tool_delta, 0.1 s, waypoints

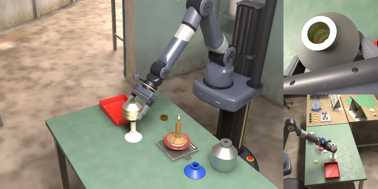R -37 855 1259, -54 70 -46, -64 0 76, 87. Camera 990, 0 52 86, 100 0 0

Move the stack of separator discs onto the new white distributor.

R482497518500500500490
